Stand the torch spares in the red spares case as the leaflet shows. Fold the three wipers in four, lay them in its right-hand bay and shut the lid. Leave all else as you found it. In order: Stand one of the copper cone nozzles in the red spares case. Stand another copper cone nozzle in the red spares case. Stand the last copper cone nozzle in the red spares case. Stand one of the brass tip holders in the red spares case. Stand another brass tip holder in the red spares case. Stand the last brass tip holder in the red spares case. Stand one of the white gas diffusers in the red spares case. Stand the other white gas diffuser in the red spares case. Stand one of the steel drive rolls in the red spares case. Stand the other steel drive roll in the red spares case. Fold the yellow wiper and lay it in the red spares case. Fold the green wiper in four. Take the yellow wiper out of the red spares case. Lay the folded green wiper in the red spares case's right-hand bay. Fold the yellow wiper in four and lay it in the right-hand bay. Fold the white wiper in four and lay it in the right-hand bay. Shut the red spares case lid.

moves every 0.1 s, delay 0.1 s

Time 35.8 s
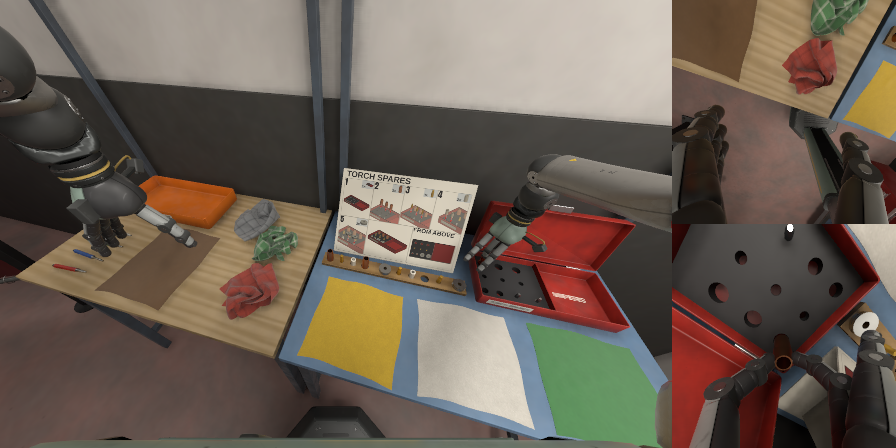C545 R625647366494600498415493448014t500483644i523589640m500514646r477589640e621548297 L410584322500600500600500501126t500576645i523426647m500426647r477426647e373505258 E500545

R500502499
R499502499
R499502499
R499502499
R500502499
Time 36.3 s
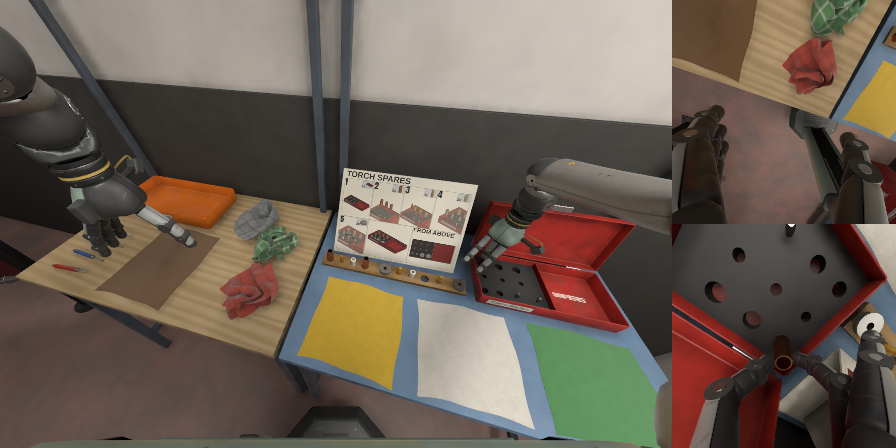C545 R625649366494600498415494448014t500483644i523589640m500514646r477589640e621549297 L410584322500600500600500501126t500576645i523426647m500426647r477426647e373505258 E500545

R500503498
R500503498
R499502499
R499502499
R499502499
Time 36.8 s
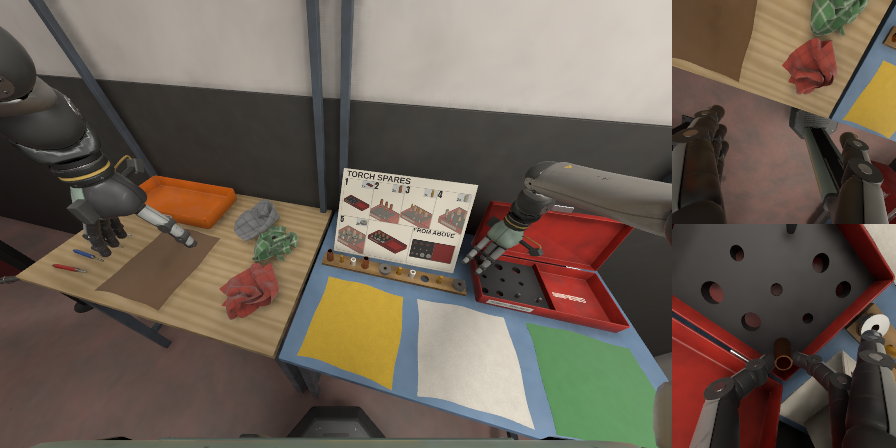C545 R625651366493600498415494448014t500483644i523589640m500514646r477589640e621550298 L410584322500600500600500501126t500576645i523426647m500426647r477426647e373505258 E500545

R500502499
R499502499
R499502498
hold
R500499499
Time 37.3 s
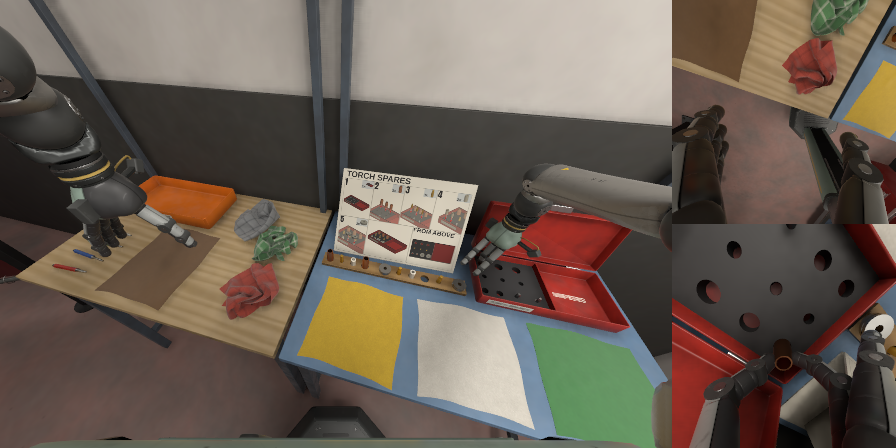C545 R625652366494600499415494448014t500483644i523589640m500514646r477589640e621551298 L410584322500600500600500501126t500576645i523426647m500426647r477426647e373505258 E500545

R500499499
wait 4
Rt500508497
Rt500504499m500494498
Rt500499500m500500501
Rm500501500
Rt500499500
Rt500499500m500501499
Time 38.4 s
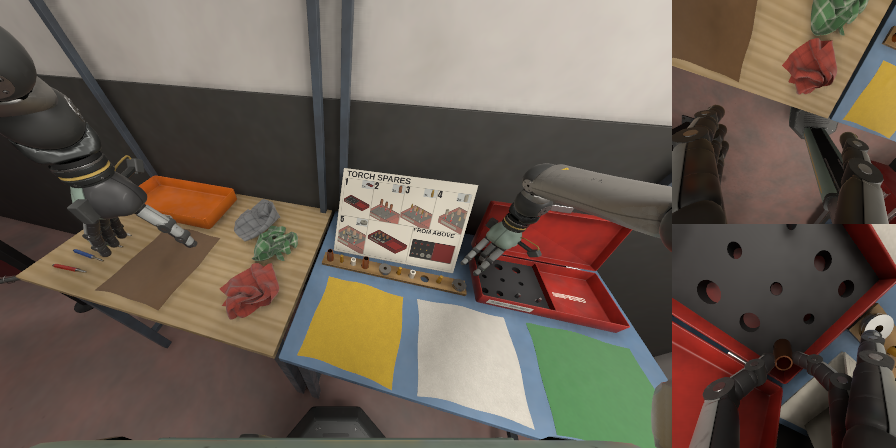C545 R625652366493600498415494448018t500481644i523589640m500517646r477589640e621551298 L410584322500600500600500501126t500576645i523426647m500426647r477426647e373505258 E500545

Rt500498500m500502500
Rt500494500i500502498m500507500r500502498
Rt500493500i500506495m500507500r500506495
Rt500495500i500505496r500505496
Ri500513490r500513490
hold
Ri500510492r500510492
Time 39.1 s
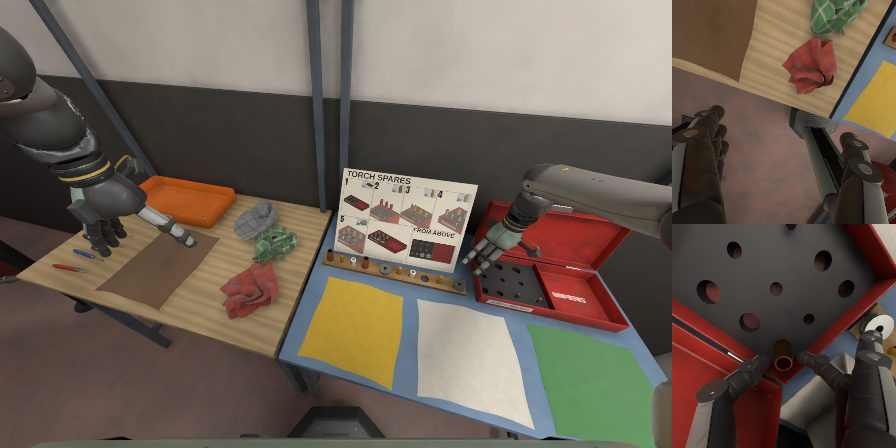C545 R625652366493600498415494448031t500475644i523594637m500524646r477594637e621551298 L410584322500600500600500501126t500576645i523426647m500426647r477426647e373505258 E500545

hold
Ri500503497r500503497
Ri500502498r500502498
hold
hold
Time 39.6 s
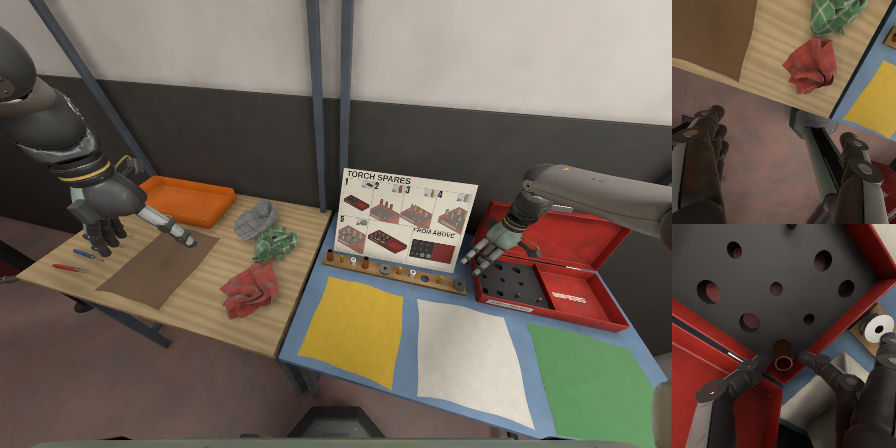C545 R625652366493600498415494448032t500474644i523602629m500524646r477602629e621551298 L410584322500600500600500501126t500576645i523426647m500426647r477426647e373505258 E500545

R499494499
R499489499
R499484499
R499480498
R495477497
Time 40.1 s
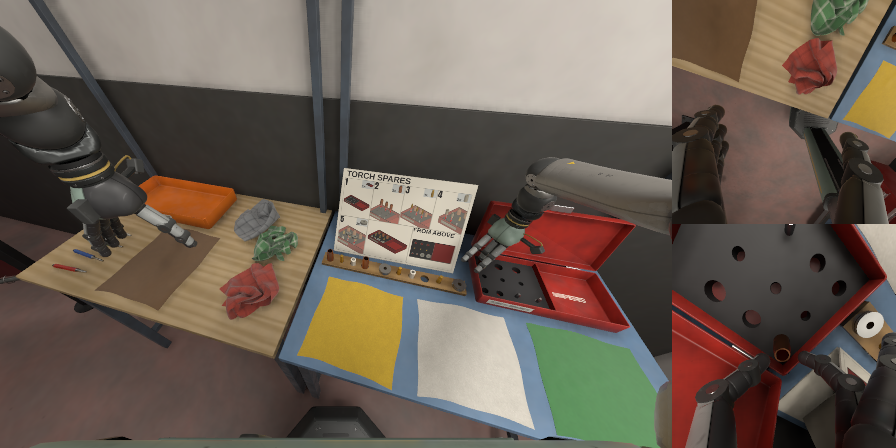C545 R624646366493600499415494448032t500474644i523602629m500524646r477602629e621547297 L410584322500600500600500501126t500576645i523426647m500426647r477426647e373505258 E500545

R489476495
R479482491500500498500
R468490488500500497500
R462496487500500497500
R459498487501500497500
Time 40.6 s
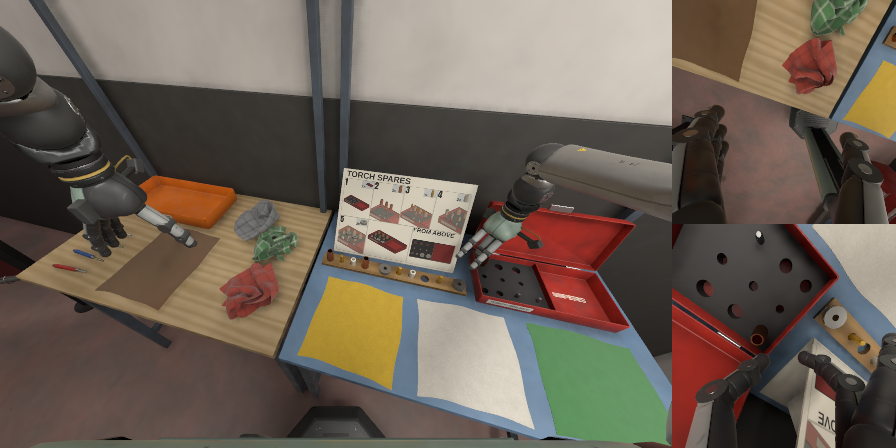C545 R611639361497600499415497448032t500474644i523602629m500524646r477602629e625543293 L410584322500600500600500501126t500576645i523426647m500426647r477426647e373505258 E500545

R458499489501500498500e496497504
R457499493500500499500e490494510
R457499498e486498515
R457499501500500500500e483501518
R457500502e480499519
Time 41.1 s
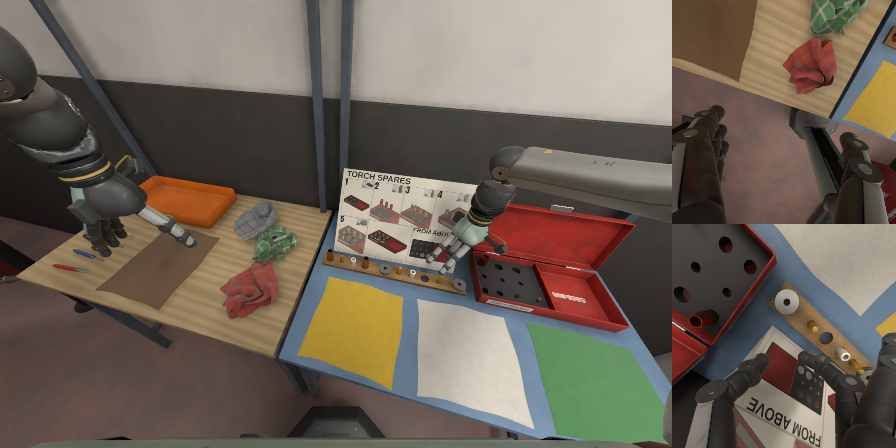C545 R588639359500600500415500448032t500474644i523602629m500524646r477602629e620542297 L410585322500600500600500501126t500576645i523426647m500426647r477426647e374505258 E500545

R458500503
R458499502
R458499502
R457499502
R458499502
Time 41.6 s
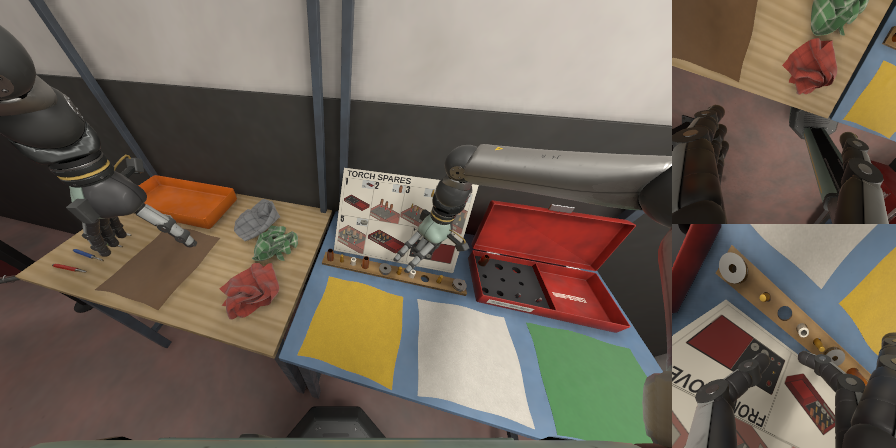C545 R565638360500600500415500448032t500474644i523602629m500524646r477602629e609541307 L410584322500600500600500501126t500576645i523426647m500426647r477426647e374505258 E500545

R458499502
R458500502e470498517
R458499503e466491516
R458499503e464492515
R460499502
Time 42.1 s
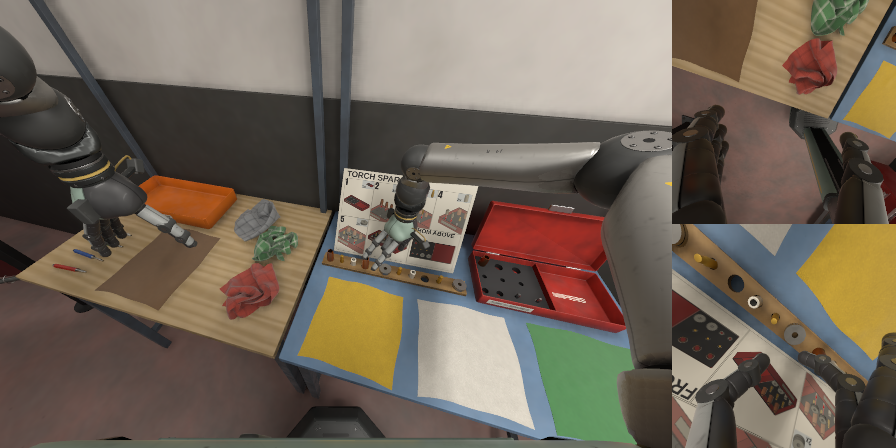C545 R541639362500600500415500448032t500474644i523602629m500524646r477602629e592539316 L410585322500600500600500501126t500576645i523426647m500426647r477426647e374505258 E500545

R463499502
R468502501
R474505501
R483510500
R492514499
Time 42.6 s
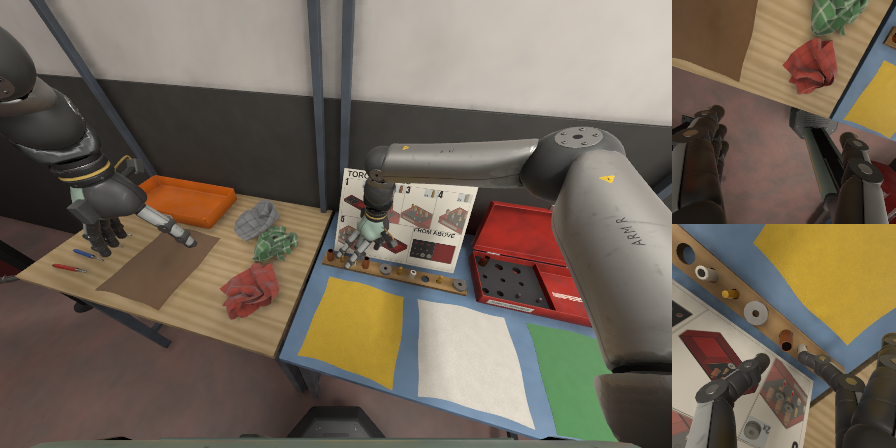C545 R525641363500600499415500448032t500474644i523602629m500524646r477602629e579542320 L410585322500600500600500501126t500576645i523426647m500426647r477426647e374505258 E500545

R498514499
R501511499
R502506499
R501501499
hold
